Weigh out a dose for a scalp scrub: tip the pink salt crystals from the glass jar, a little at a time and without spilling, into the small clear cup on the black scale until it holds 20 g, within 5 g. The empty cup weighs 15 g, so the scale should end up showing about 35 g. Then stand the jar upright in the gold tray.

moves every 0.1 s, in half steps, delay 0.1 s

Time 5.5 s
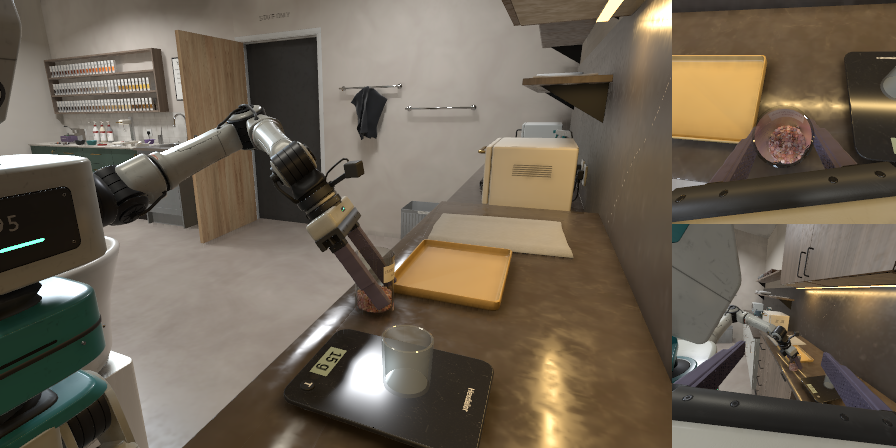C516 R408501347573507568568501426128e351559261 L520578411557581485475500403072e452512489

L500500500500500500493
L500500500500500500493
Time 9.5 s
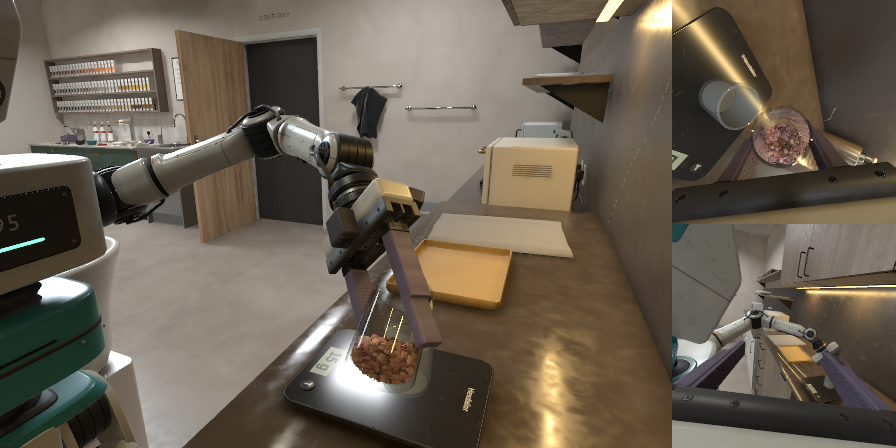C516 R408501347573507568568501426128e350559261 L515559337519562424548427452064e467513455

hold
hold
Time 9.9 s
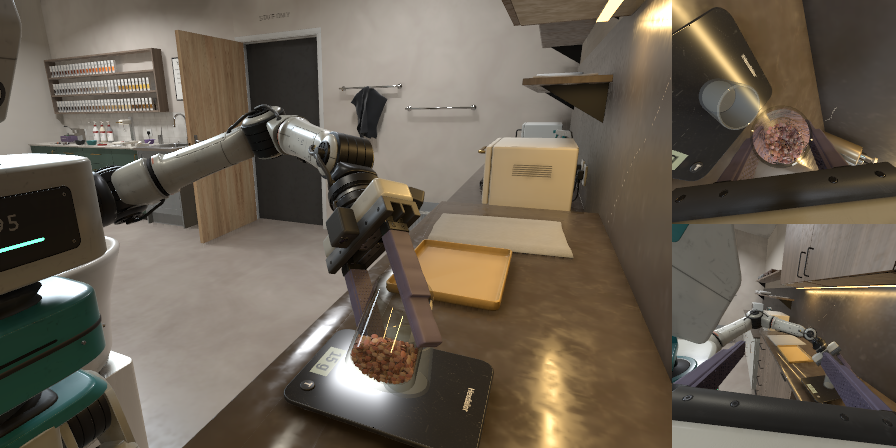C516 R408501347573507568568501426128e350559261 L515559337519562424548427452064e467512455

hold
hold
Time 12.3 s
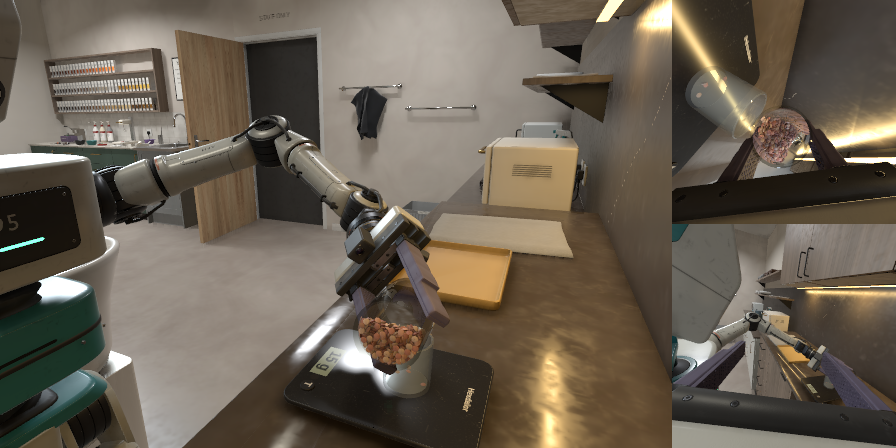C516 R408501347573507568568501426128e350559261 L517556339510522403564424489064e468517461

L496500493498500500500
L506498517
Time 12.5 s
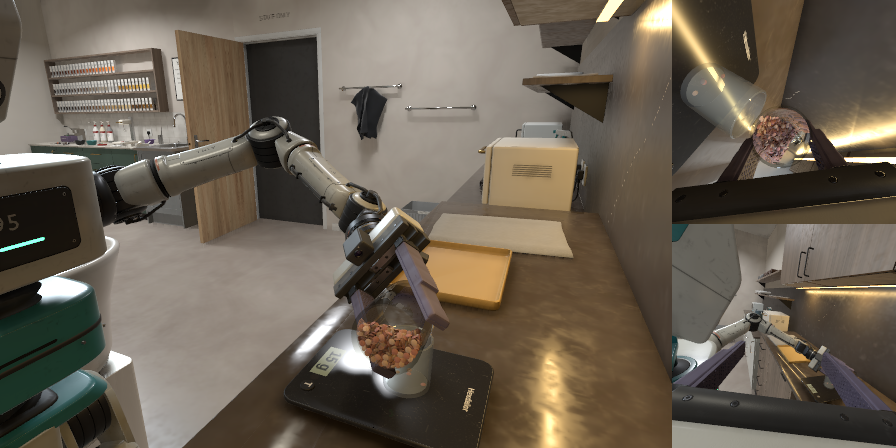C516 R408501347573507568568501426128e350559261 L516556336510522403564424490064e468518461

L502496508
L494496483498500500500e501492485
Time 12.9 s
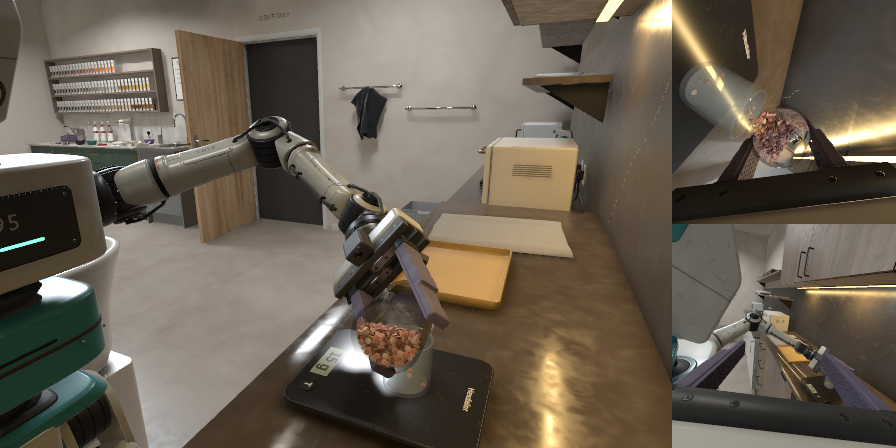C516 R408501347573507568568501426128e350559261 L516556336510520403564424491064e468518461

L504498509
L495500485
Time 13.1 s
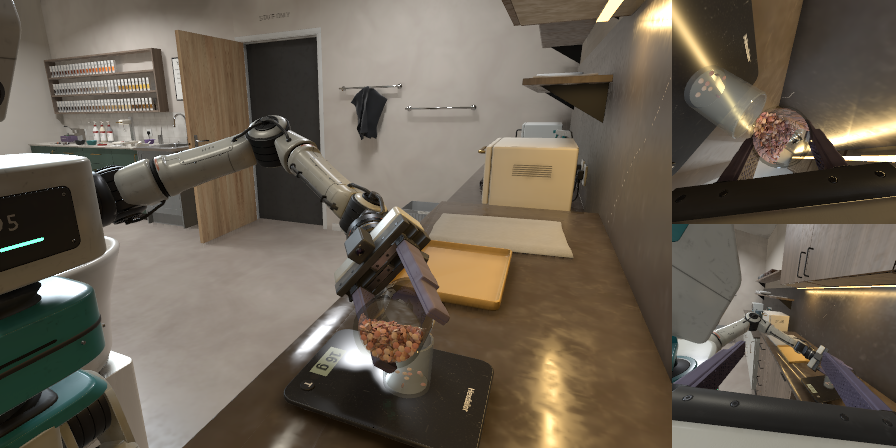C516 R408501347573507568568501426128e350559261 L517556339510520402564424491064e468517462

L496498493498500500500
L506498517
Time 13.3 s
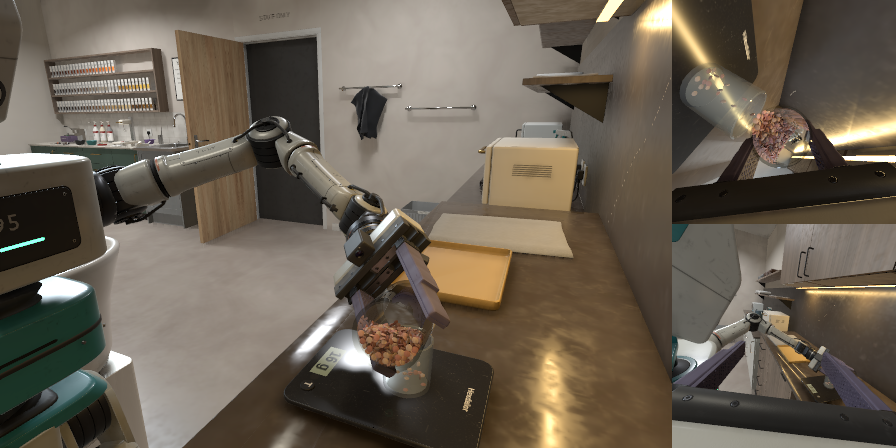C516 R408501347573507568568501426128e350559261 L516556336510519402564424491064e468518461

L502498510
L492498483498500500500e501492485
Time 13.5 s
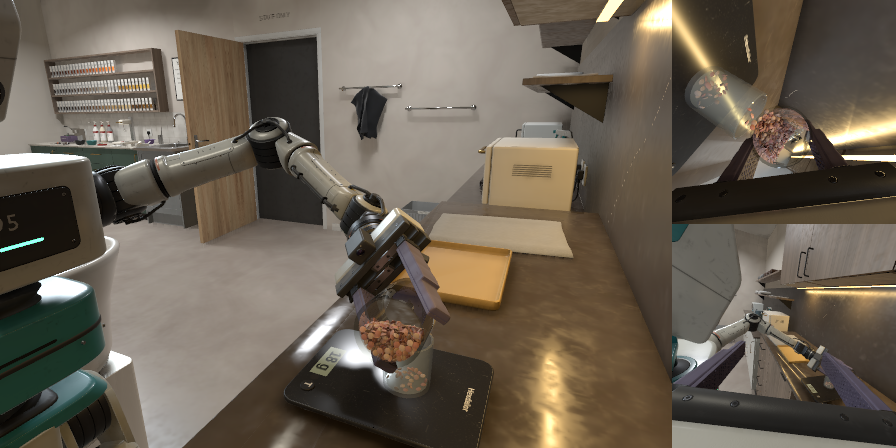C516 R408501347573507568568501426128e350559261 L517556339510519402564424492064e468518462

L496498491e500494492
L508496519
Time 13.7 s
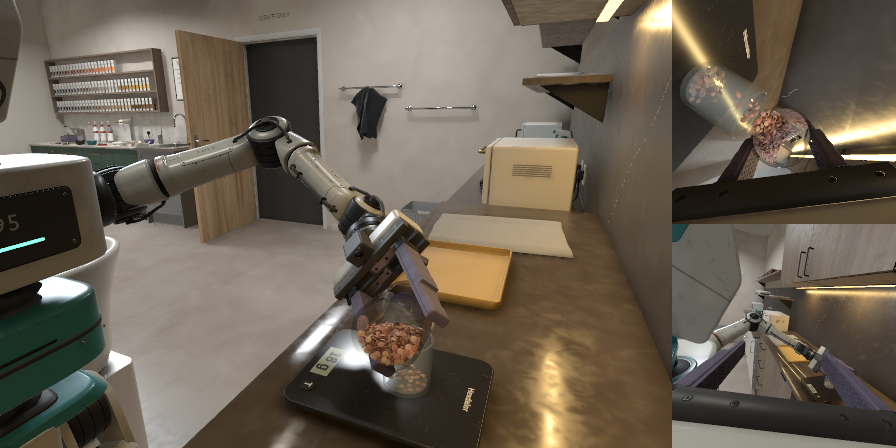C516 R408501347573507568568501426128e350559261 L516555336510518402564424493064e468518460

L506498517498500502500
L499500496
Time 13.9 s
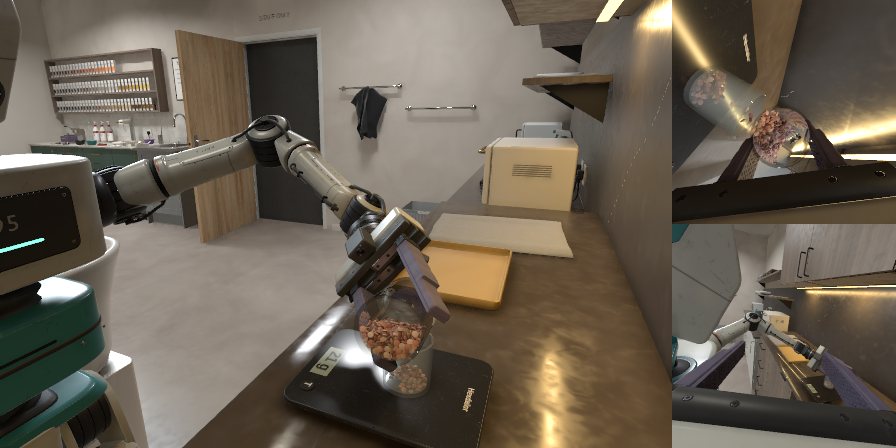C516 R408501347573507568568501426128e350559261 L517555340510518402565424493064e468517461

L495500487
hold
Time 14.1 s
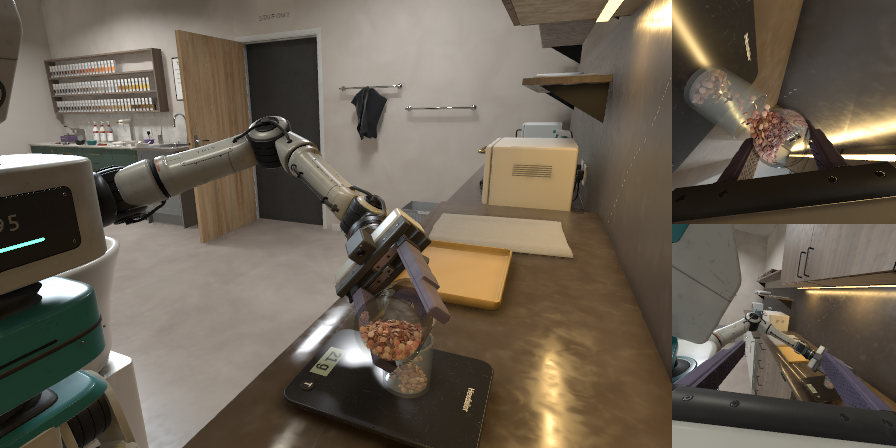C516 R408501347573507568568501426128e350559261 L516555338510518402565424493064e468518461

hold
hold
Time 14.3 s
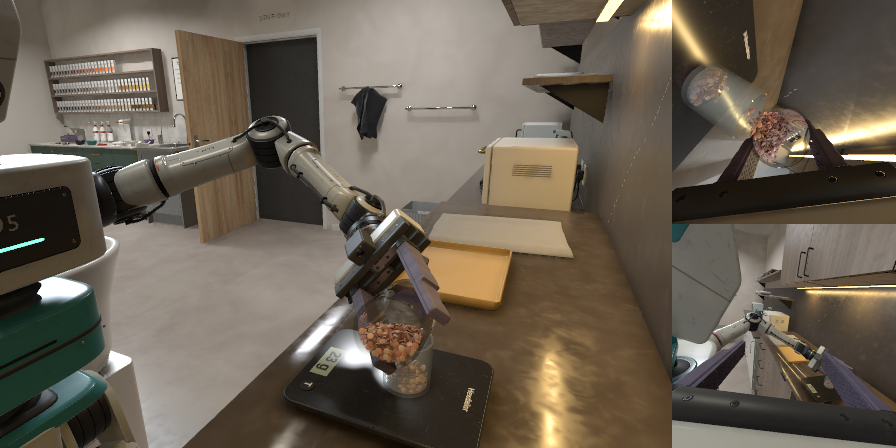C516 R408501347573507568568501426128e350559261 L516555338510518402565424493064e468518461

hold
hold
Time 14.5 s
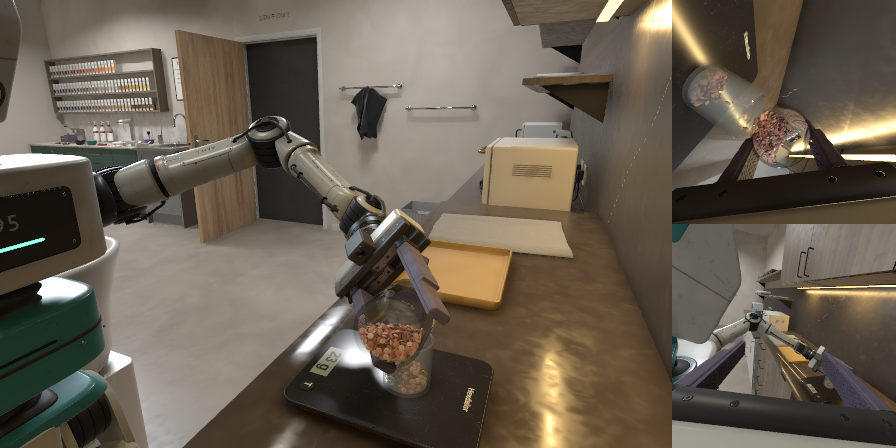C516 R408501347573507568568501426128e350559261 L516555338510518402565424493064e468518461

hold
hold
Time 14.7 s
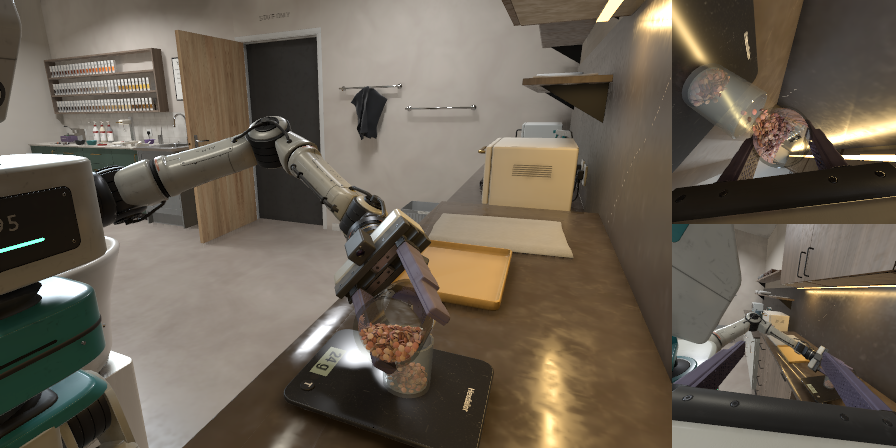C516 R408501347573507568568501426128e350559261 L516555338510518402565424493064e468518461

hold
hold
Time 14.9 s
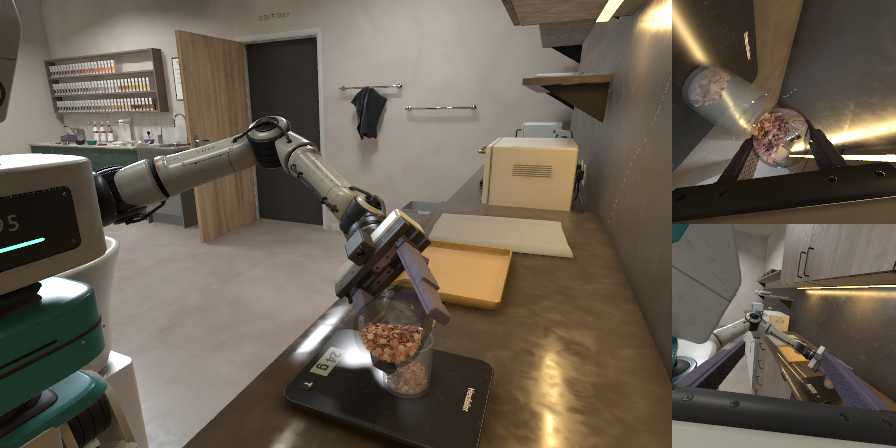C516 R408501347573507568568501426128e350559261 L516555338510518402565424493064e468518461

hold
hold
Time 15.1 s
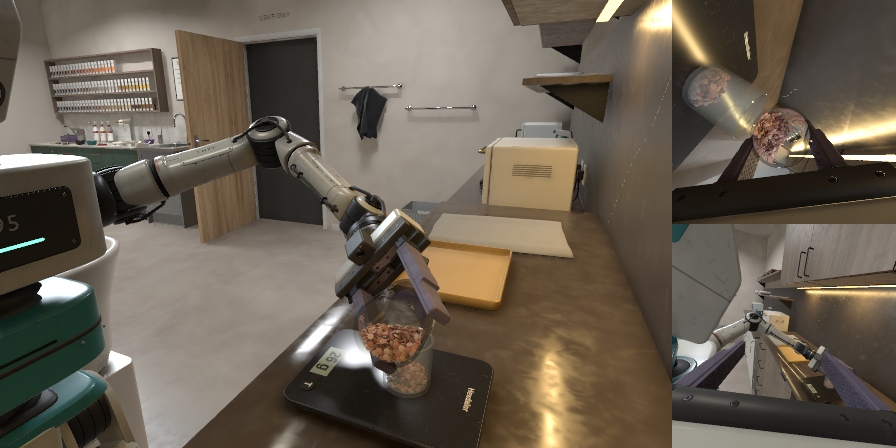C516 R408501347573507568568501426128e350559261 L516555338510518402565424493064e468518461

hold
hold
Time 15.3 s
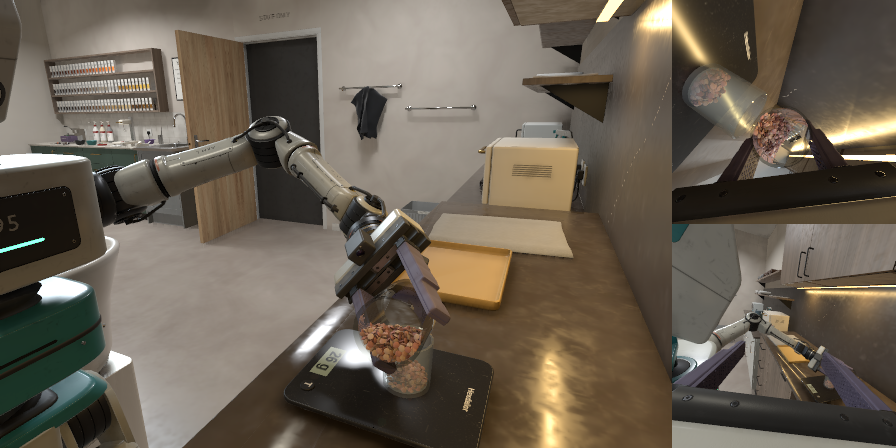C516 R408501347573507568568501426128e350559261 L516555338510518402565424493064e468518461

L496498491
L495498487
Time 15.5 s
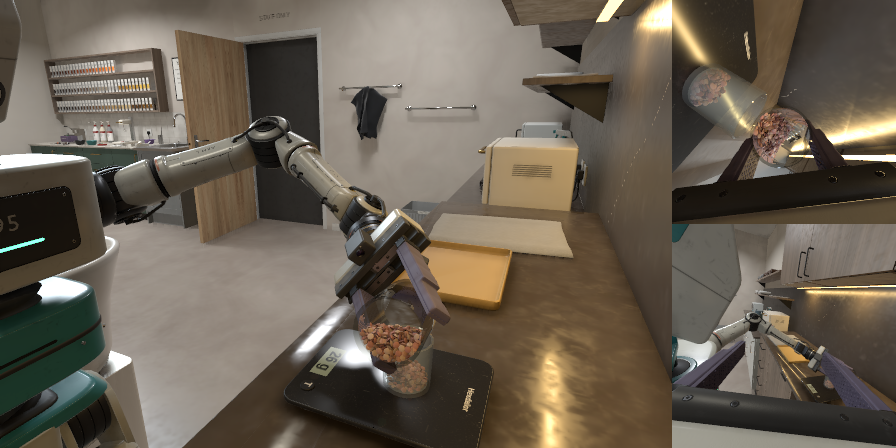C516 R408501347573507568568501426128e350559261 L516555338510518402565424493064e468518461

L501500504
L507498521
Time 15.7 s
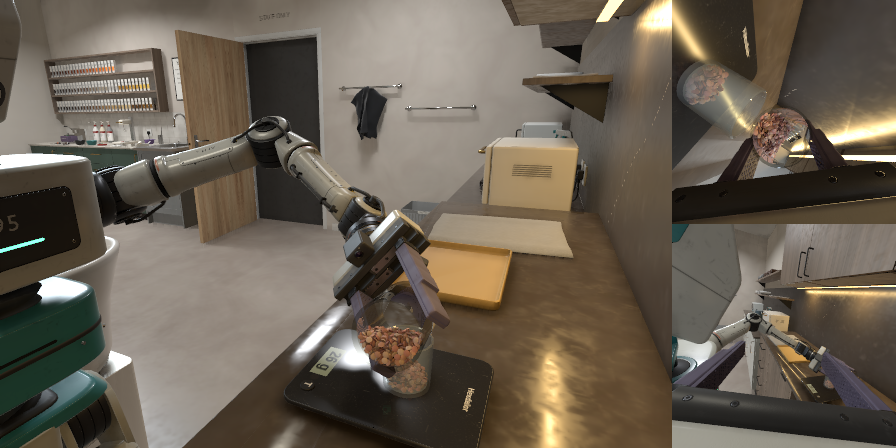C516 R408501347573507568568501426128e350559261 L516555336510518402565424493064e468518460

L502498508
L494500483
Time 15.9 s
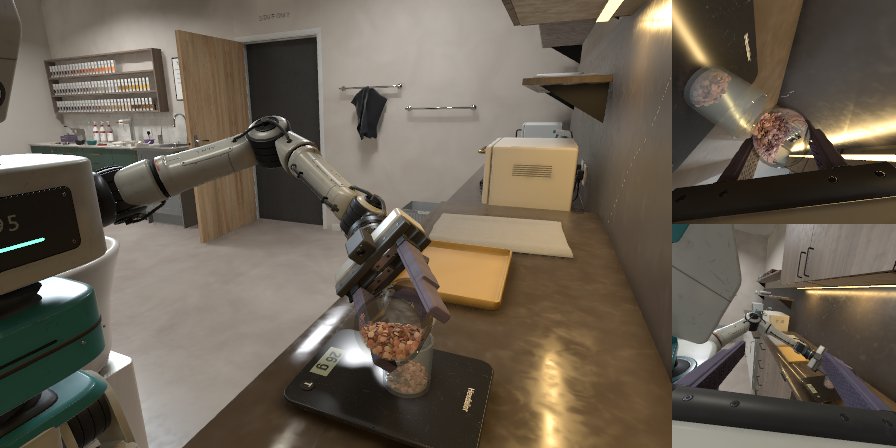C516 R408501347573507568568501426128e350559261 L517555339510518402565424493064e468517461

L496500493
L506500517
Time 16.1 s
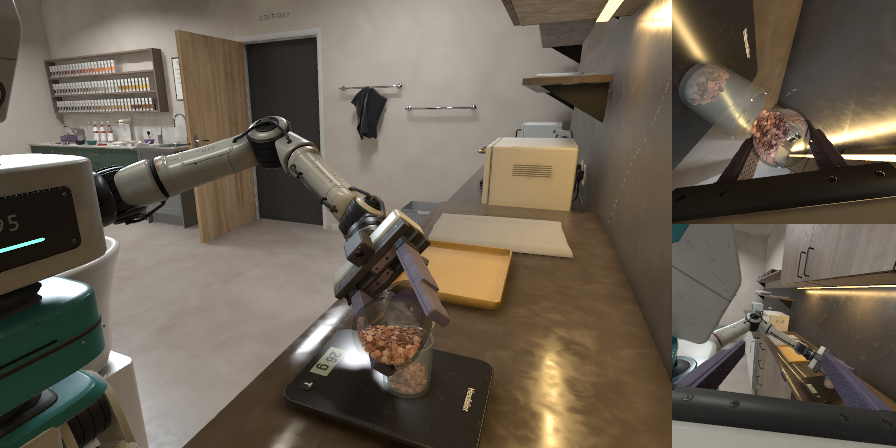C516 R408501347573507568568501426128e350559261 L516555336510518402565425493064e468518460

L502498508
L495498485
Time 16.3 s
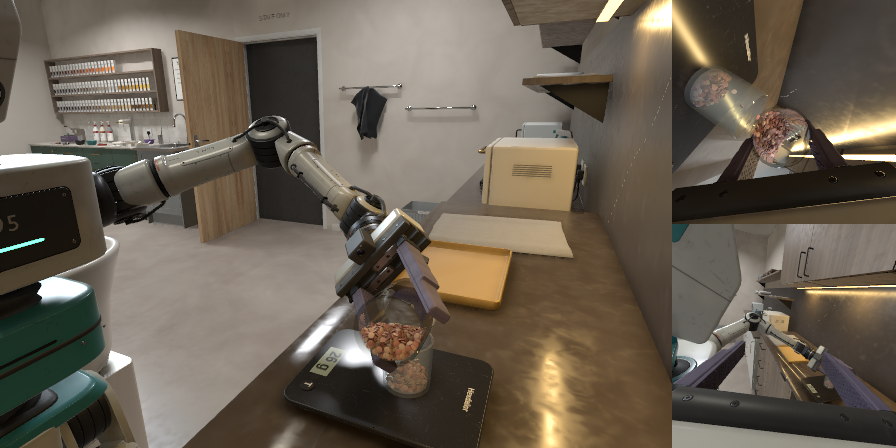C516 R408501347573507568568501426128e350559261 L517555339510518402565424493064e468518461

L496498493
L506500517
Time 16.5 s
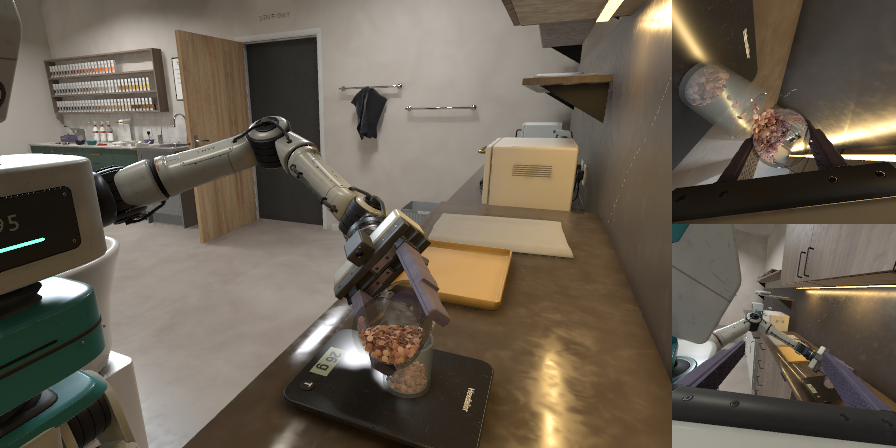C516 R408501347573507568568501426128e350559261 L516555337510518402565424493064e468518460

L505498515
L499500496
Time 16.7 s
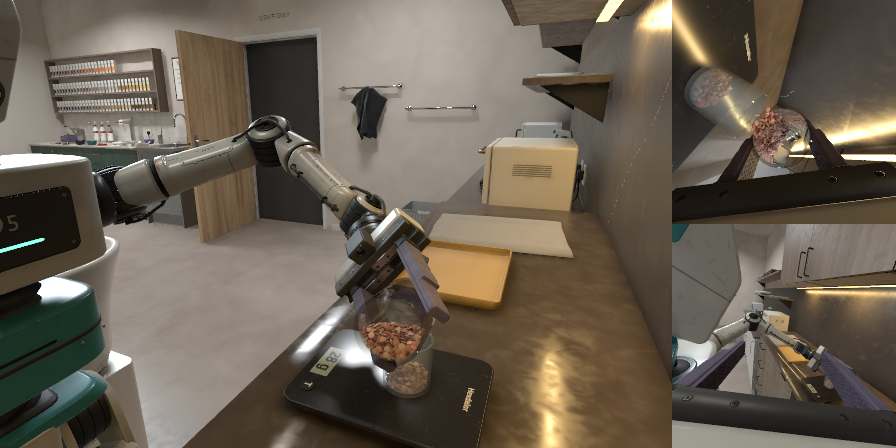C516 R408501347573507568568501426128e350559261 L517555339510518402565424493064e468517461

L495498487
hold
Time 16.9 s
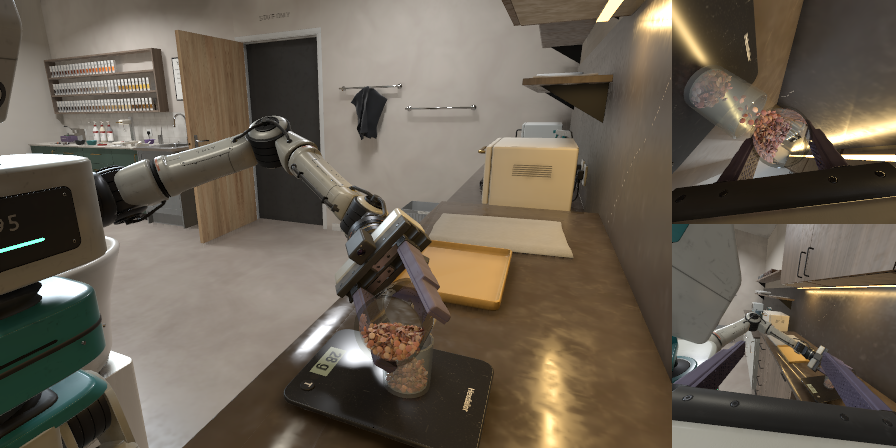C516 R408501347573507568568501426128e350559261 L516555338510518402565424493064e468517461

hold
L500500502
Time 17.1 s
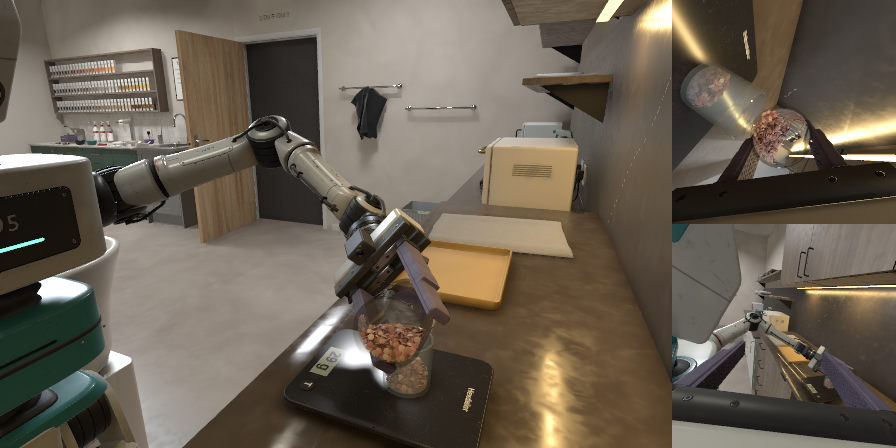C516 R408501347573507568568501426128e350559261 L516555338510518402565424493064e468517461

hold
hold
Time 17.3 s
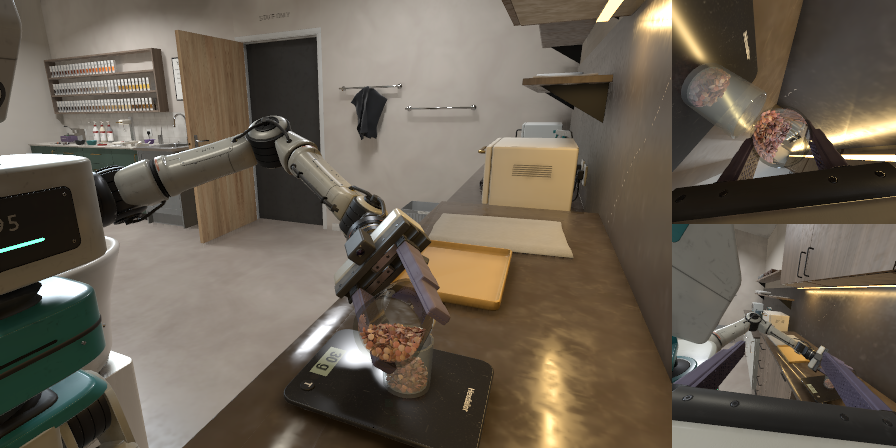C516 R408501347573507568568501426128e350559261 L516555338510518402565424493064e468517461

hold
L496500493
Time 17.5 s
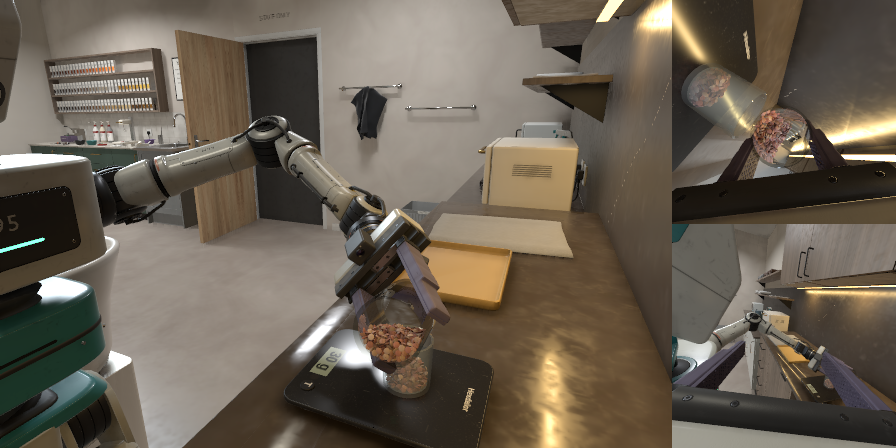C516 R408501347573507568568501426128e350559261 L516555338510518402565424493064e468517461

L495500487
L501498504
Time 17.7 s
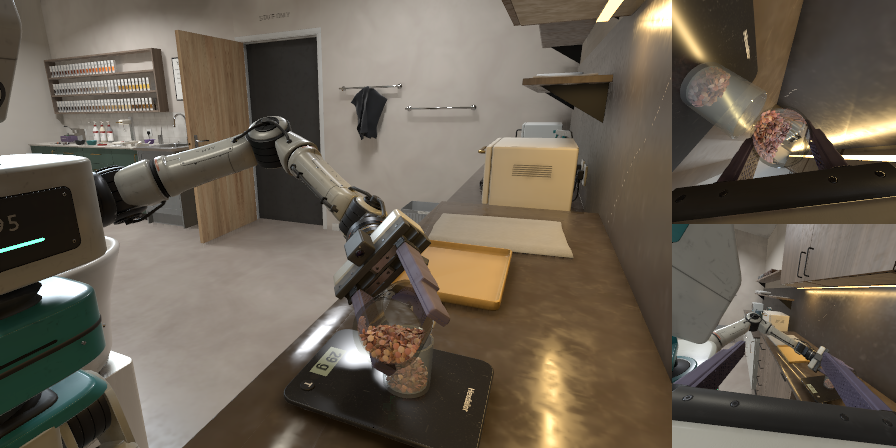C516 R408501347573507568568501426128e350559261 L516555337510518402565424493064e468518461

L507498521
L501498506
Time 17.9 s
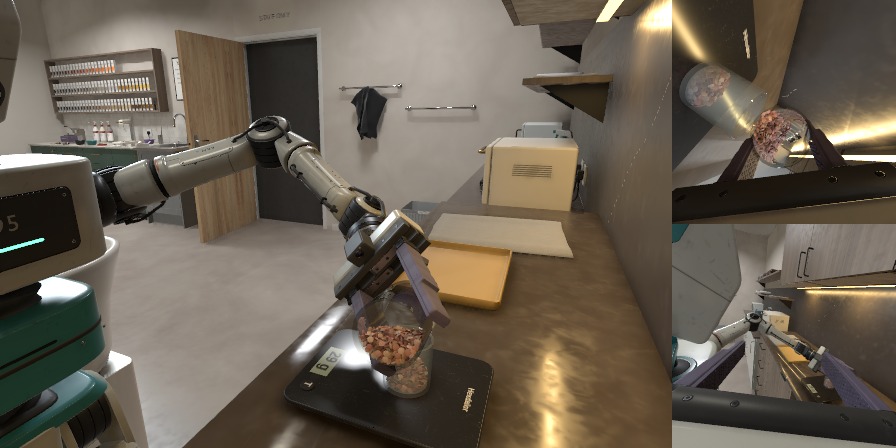C516 R408501347573507568568501426128e350559261 L516555338510518402565424493064e468518461

L494500483
L497500495
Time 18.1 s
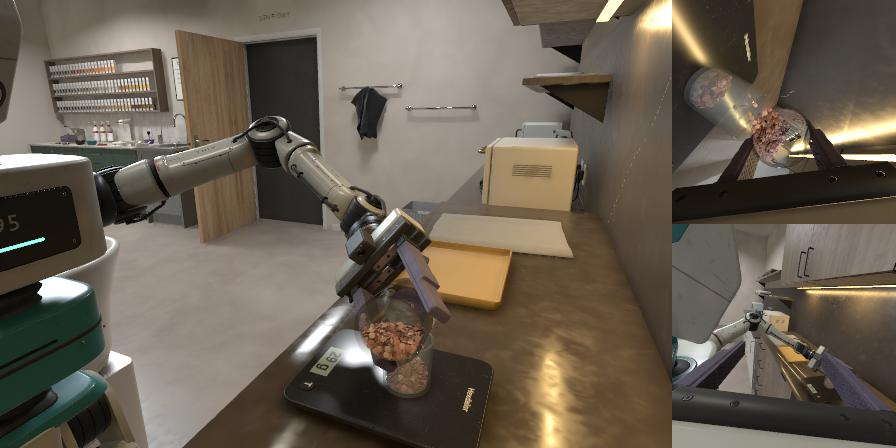C516 R408501347573507568568501426128e350559261 L516555338510518402565424493064e468517461

L506500517
L502496508
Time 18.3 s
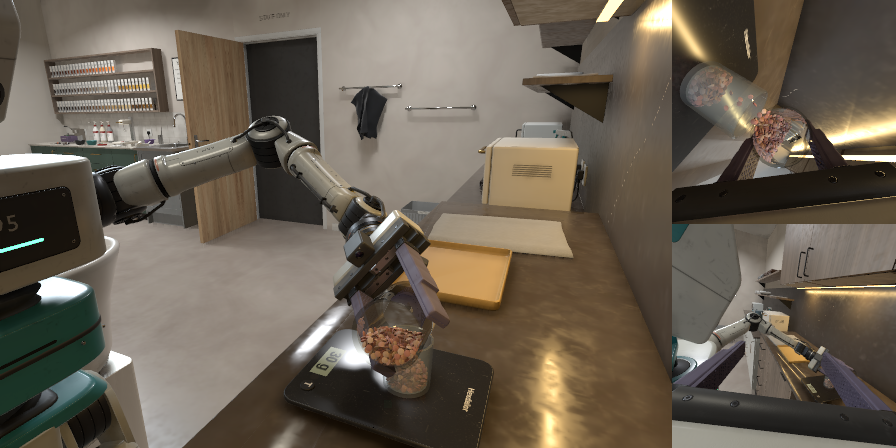C516 R408501347573507568568501426128e350559261 L516555338510518402565424493064e468518461

L494498483
L496500493
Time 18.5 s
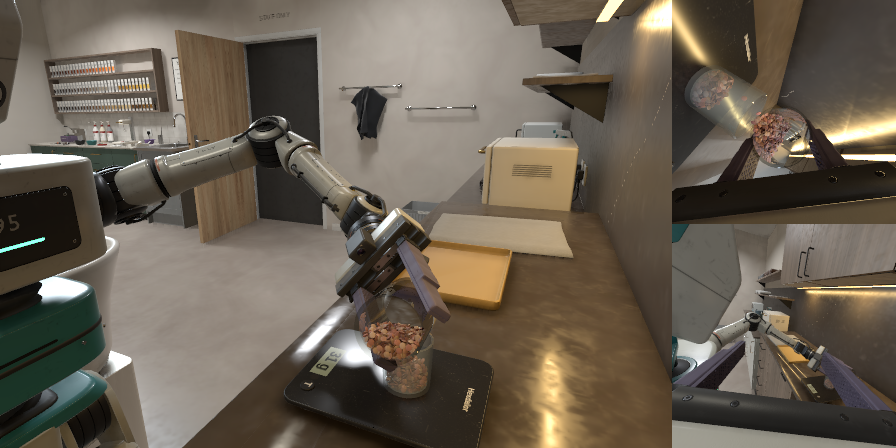C516 R408501348573507568568501426128e350559261 L516555338510517402565424493064e468517461

L508500519
L506498517
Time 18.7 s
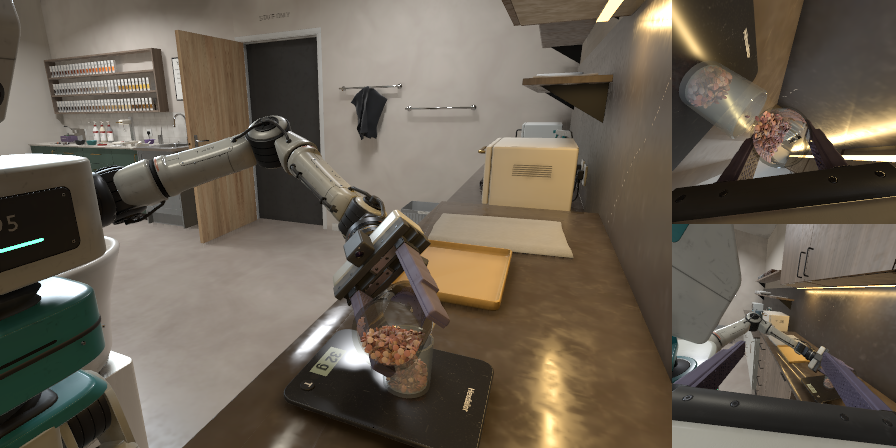C516 R408501347573507568568501426128e350559261 L516555338510518402565424493064e468518461

L497498495
hold
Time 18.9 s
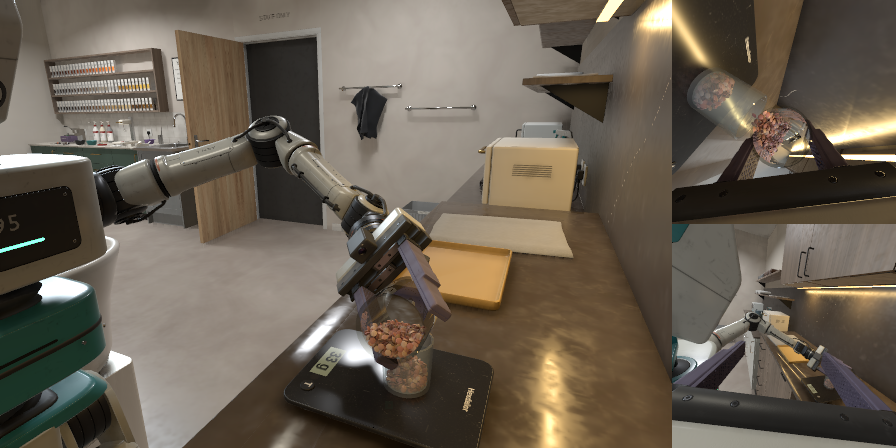C516 R408501348573507568568501426128e350559261 L517555339510518402565424493064e468517462

L497500495
L500500502
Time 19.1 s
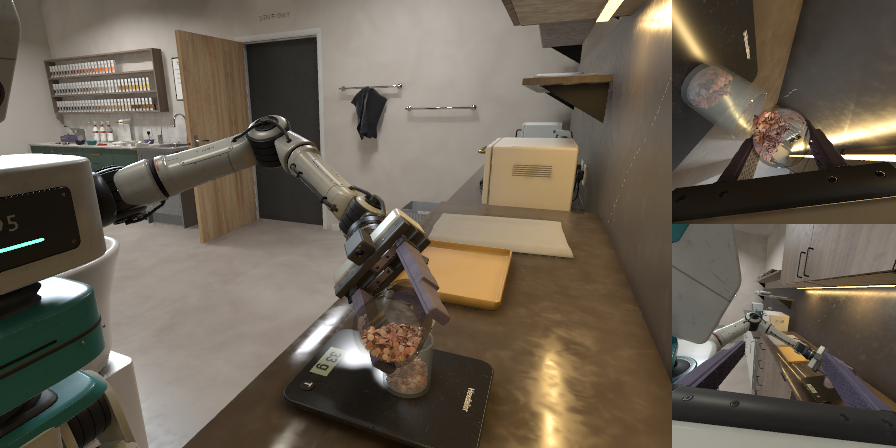C516 R408501347573507568568501426128e350559261 L516555338510518402565424493064e468517461

hold
hold
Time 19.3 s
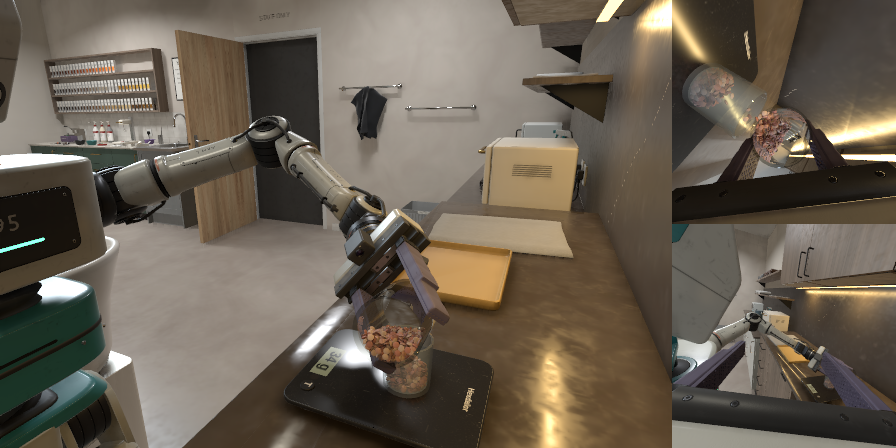C516 R408501347573507568568501426128e350559261 L516555338510518402565424493064e468517461

hold
hold
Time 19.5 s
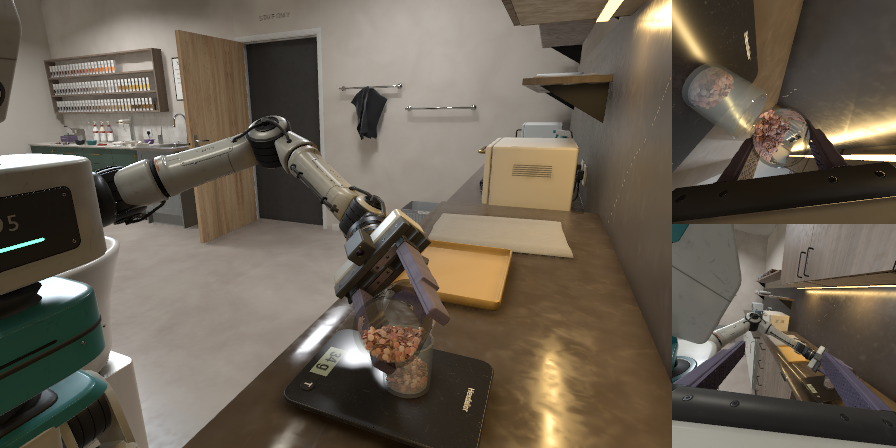C516 R408501347573507568568501426128e350559261 L516555338510518402565424493064e468517461

hold
hold
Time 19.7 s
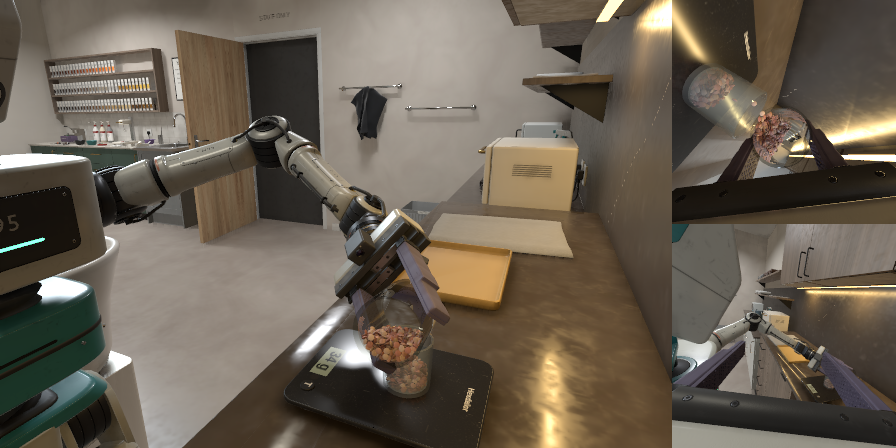C516 R408501347573507568568501426128e350559261 L516555338510518402565424493064e468517461

hold
hold
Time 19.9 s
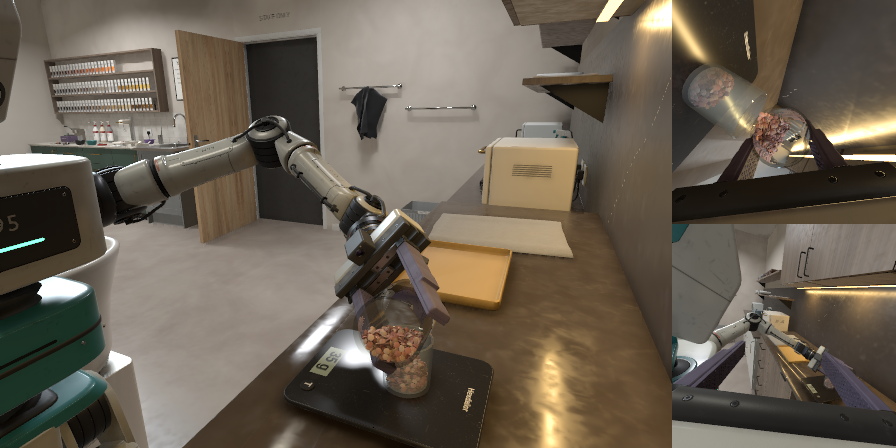C516 R408501347573507568568501426128e350559261 L516555338510518402565424493064e468517461

hold
hold
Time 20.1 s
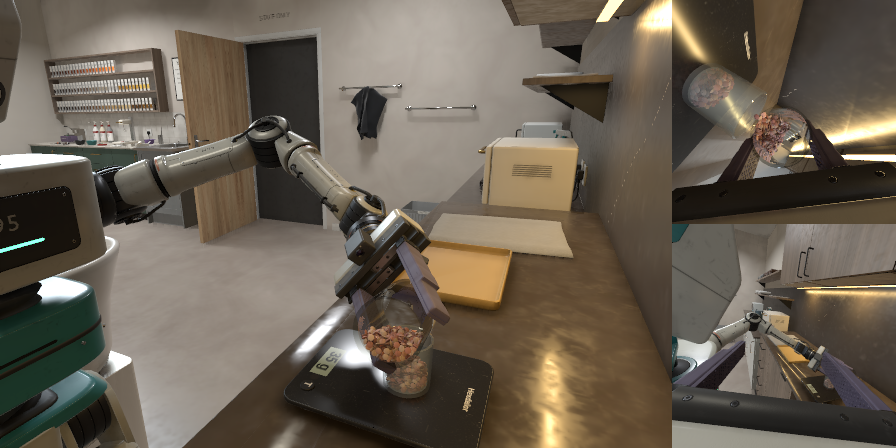C516 R408501347573507568568501426128e350559261 L516555338510518402565424493064e468517461

hold
hold
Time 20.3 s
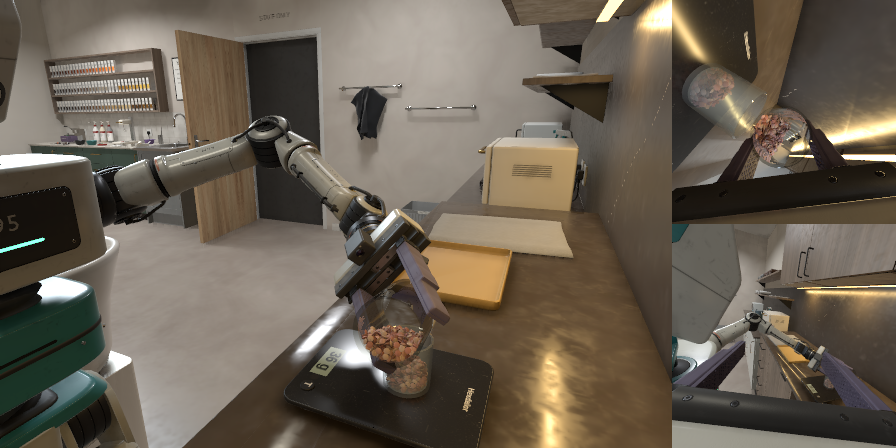C516 R408501347573507568568501426128e350559261 L516555338510518402565424493064e468517461

hold
hold
